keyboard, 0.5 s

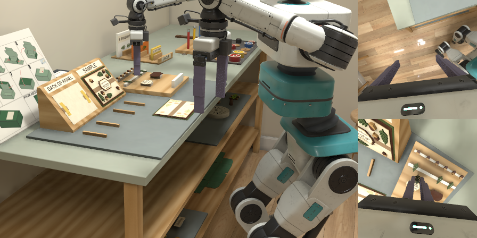R -153 547 1934, -1 100 1, -4 -1 100, 18. L 87 419 1230, 0 100 0, 44 0 90, 126. Base. Camera 626, 1 36 93, 100 -2 0

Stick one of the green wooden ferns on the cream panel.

R> d62 f6 s116 q60 x6
